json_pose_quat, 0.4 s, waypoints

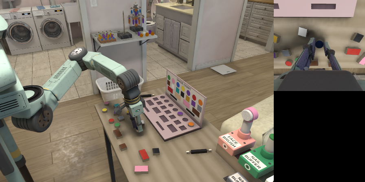R 599 -189 887, 14 -4 -99, -22 -97 0, 26. Base. Camera 202 -755 1492, 49 70 -52, 81 -59 -3
{"arm": {"position": [0.599, -0.189, 0.887], "rotation": [0.010, 0.991, -0.113, 0.071], "gripper": 0.026}, "base": [0.000, 0.000, 0.000]}

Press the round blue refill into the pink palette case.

{"arm": {"position": [0.650, -0.178, 0.913], "rotation": [0.010, 0.991, -0.112, 0.071], "gripper": 0.014}}
